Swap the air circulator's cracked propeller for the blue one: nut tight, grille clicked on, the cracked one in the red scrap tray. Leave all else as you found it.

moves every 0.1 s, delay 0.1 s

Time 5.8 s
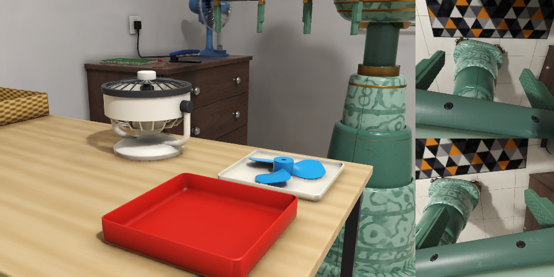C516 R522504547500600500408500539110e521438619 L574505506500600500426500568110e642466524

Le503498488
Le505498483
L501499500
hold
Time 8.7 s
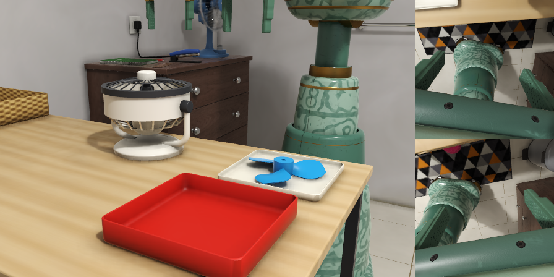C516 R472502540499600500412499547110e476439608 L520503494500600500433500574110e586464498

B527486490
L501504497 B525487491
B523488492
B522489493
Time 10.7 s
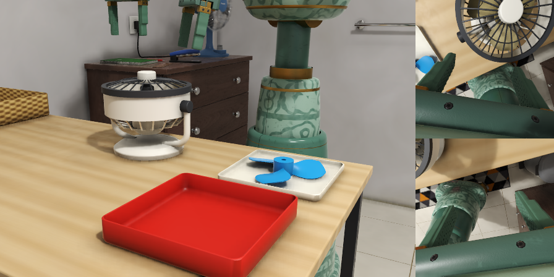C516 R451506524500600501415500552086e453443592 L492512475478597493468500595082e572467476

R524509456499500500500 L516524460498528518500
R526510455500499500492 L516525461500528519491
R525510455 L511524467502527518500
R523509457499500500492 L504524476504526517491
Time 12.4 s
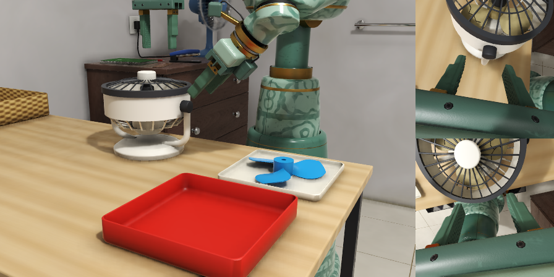C516 R473511490500600500414500551062e471444558 L497532457439571536551500586055e584462463

R497505495
hold
hold
hold
hold
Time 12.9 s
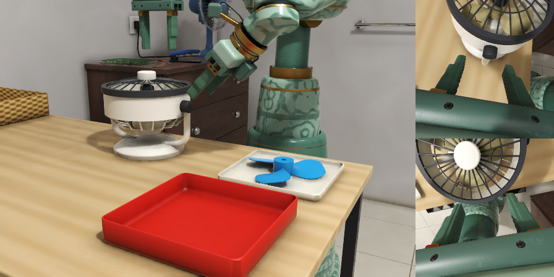C516 R473512490500600500414500551062e472444557 L497532457439571536551500586055e584462463

R497503496 L497504496
Re491506511 Le523505498
hold
Re489509512 L498504497e526507495
R497502496e488510512 L498503497e527508494
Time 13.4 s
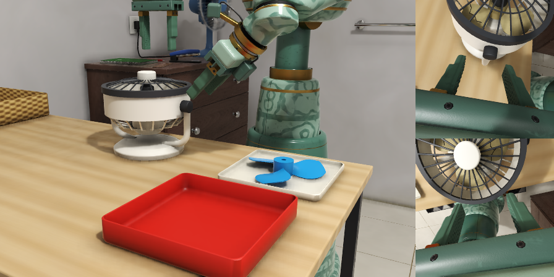C516 R473512490500600500414500551062e471445557 L497532456439571536551500586055e584463463

R498503497e488511512 Le527509493
R498501496e488510511 L498502497e527508493
Re488511511 Le526509493
Re487512510 Le527510492
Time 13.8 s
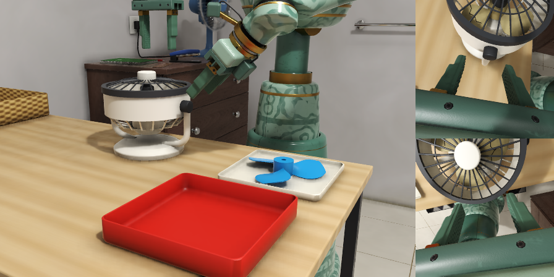C516 R473512490500600500414500551062e469448558 L497532457439571536551500586055e587467461

R498502497e486513510 L498503498e526511491
Re486513509 Le526511491
Re486513508 Le525511491
Re486513508 L499502498e525511490
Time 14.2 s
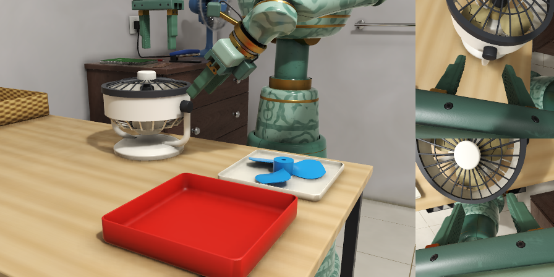C516 R473512490500600500414500551062e466453559 L497532457439571536551500586055e591472458

Re485513507 Le524512489
Re485512506 Le523512489
R498502497e485511505 Le522511489
Re485510505 Le521511489
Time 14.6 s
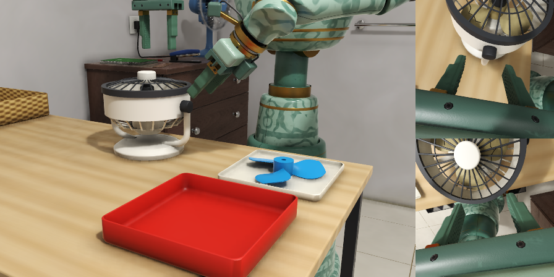C516 R473512490500600500414500551062e462459559 L497532457439571536551500586055e594477454

Re485510504 L498502498e520511490
Re485509503 Le520510490
R498501497e485507503 Le519510490
Re485506502 Le519509490
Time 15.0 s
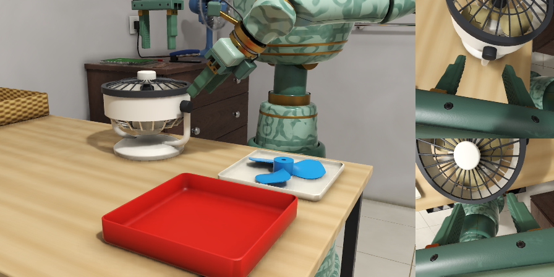C516 R473512490500600500414500551062e458464558 L497532457439571536551500586055e596483450

Re485506502 Le518509490
Re485505501 Le517509489
Re485504500 Le517509489
Re485503500 Le516509489
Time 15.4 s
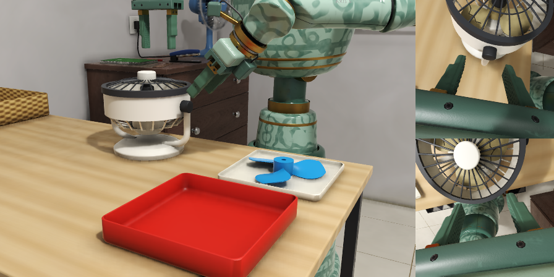C516 R473512490500600500414500551062e454468557 L497532457439571536551500586055e598489447

Re485502500 Le516508490
Re486500500 Le515507490
Re486500499 Le514507490
R499502498e486499499 Le514507490
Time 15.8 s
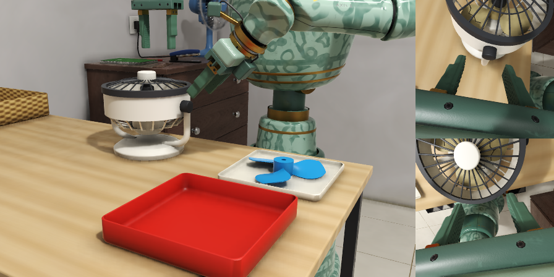C516 R473512490500600500414500551062e449471556 L497532457439571536551500586055e599494443

Re486499499 L498502499e514507490
Re487498498 Le513506490
Re488497498 L499502499e513506490
Re488496498 Le512506490
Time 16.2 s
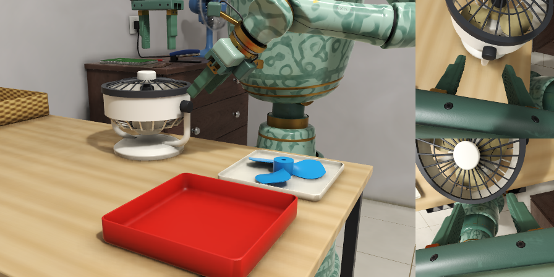C516 R473512490500600500414500551062e445474554 L497532457439571536551500586055e599500439

Re488496498 Le511506490
Re489496497 Le511506490
Re490495498 Le511504491
R498502498e492494499 L498502499501501500500e511502493
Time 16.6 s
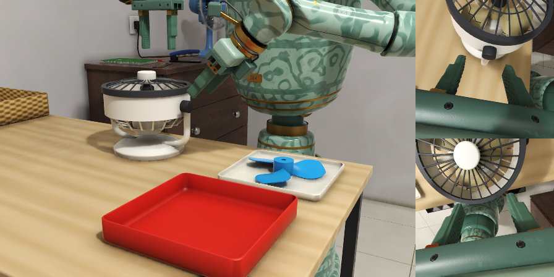C516 R473512490500600500414500551062e442476552 L497532457439571536551500586055e599505435

Re493493500 Le511500494
Re494493500 Le511499495
Re495493500 L498503498e511498495
Re495492500 Le511498496
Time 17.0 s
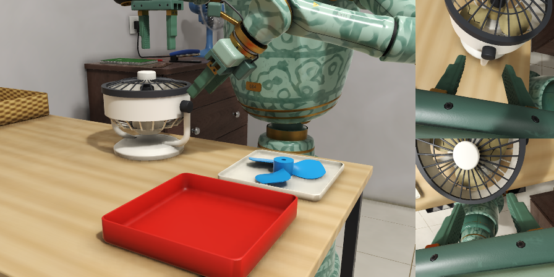C516 R473512490500600500414500551062e439477551 L497532457439571536552500586055e598508432

hold
Re497492501 Le512496497
R499502498
hold
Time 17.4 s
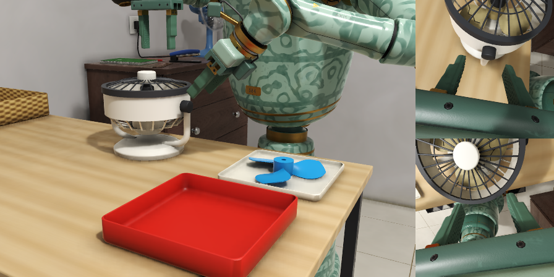C516 R473512490500600500414500551062e438477550 L497532457440571537552500586055e598509431

hold
hold
R495502488
R491501478
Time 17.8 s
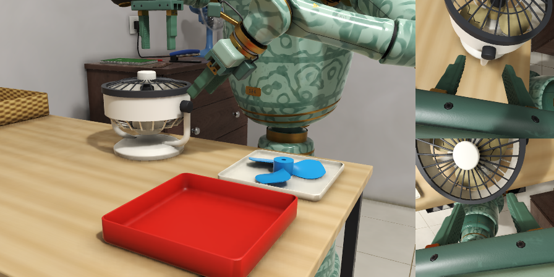C516 R472512490500600500414500551062e438478550 L497532457440571537552500586055e598510431

R490501473
R490501473
R489501473 L499501499500499501500
R489501475
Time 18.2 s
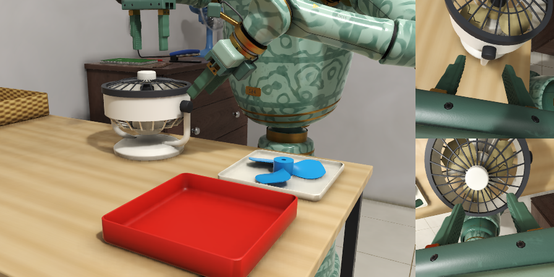C516 R469512480500600500414500551062e442478544 L497532457439571537552500586055e598510431

R493501483 L499502498500500500500
L498502499
hold
L498501499
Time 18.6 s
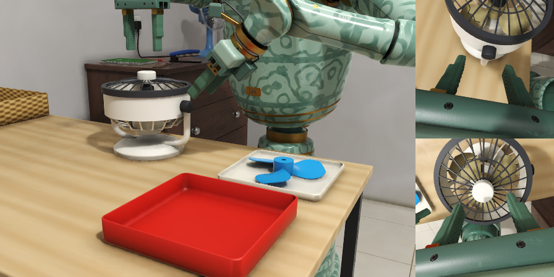C516 R467512475500600500414500551062e446477540 L497533457439570536551500586055e598510431

hold
hold
R498501496e497495502 L498502497
R498501495
L498501497
